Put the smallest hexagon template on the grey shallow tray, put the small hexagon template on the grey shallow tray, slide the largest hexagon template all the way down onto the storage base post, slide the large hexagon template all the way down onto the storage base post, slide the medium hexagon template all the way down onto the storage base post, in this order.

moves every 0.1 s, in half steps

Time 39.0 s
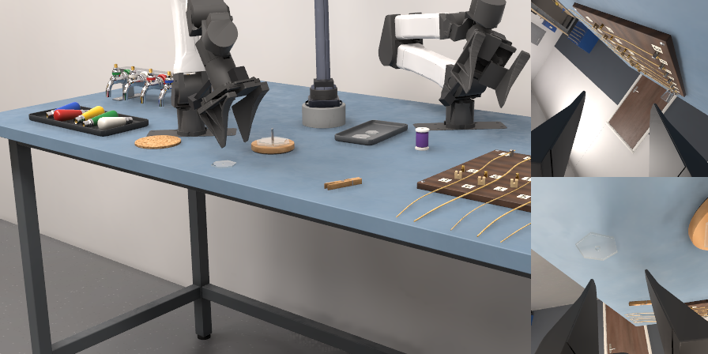C516 R481603666535586464575497566057 L605586680495531405591541509075

R473528471
R486524488502504500500
R496516498
hold
R498506502
hold
R498506502
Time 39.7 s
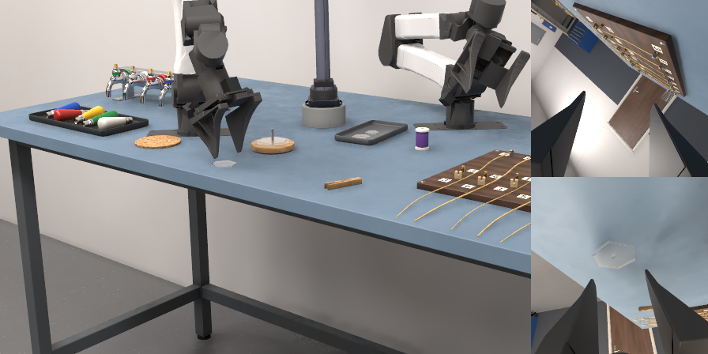C516 R479607664535587464576496565057 L605586680495531405591541509075

R496514502
R496522502502502500500
R498526500
R500522500500500500500
R500518500
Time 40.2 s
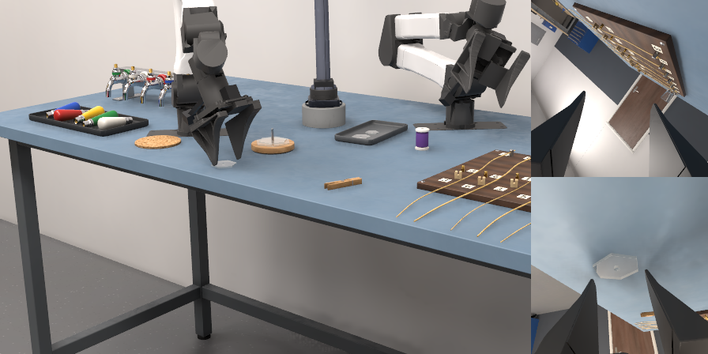C516 R478611664534587465576496564057 L605586680495531405591541509075

R498516500
hold
R500510500500500500482
hold
hold
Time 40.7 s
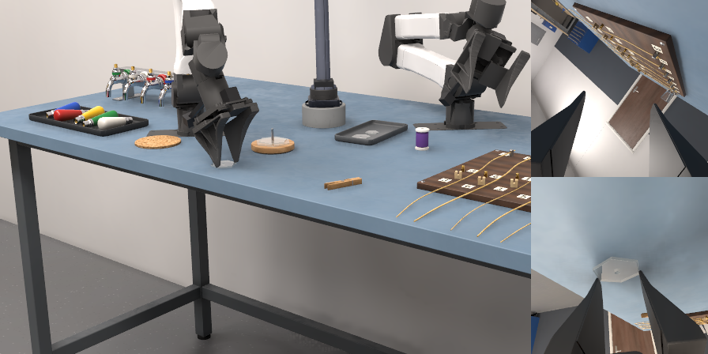C516 R479612663535586464576497564043 L605586680495531405591541509075

hold
hold
R498512504502500502495
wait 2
R500492502502500500500
R502470502500500500500
R512444508
R525428521496498500500
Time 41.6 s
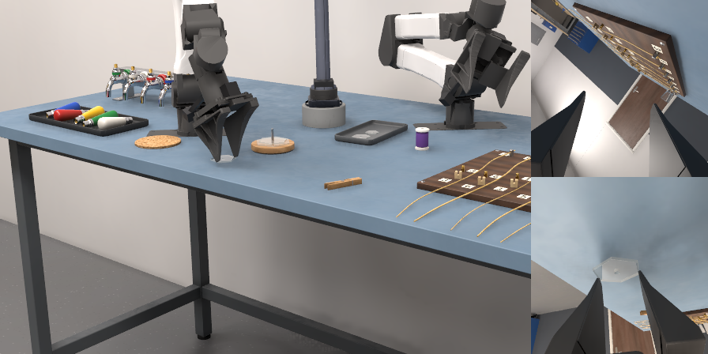C516 R479607665534587465576496564043 L605586680495531405591541509075

R543434545498496500500
R552450569500494500500
R558468582
R560480582500496500500
R558494576500496500500
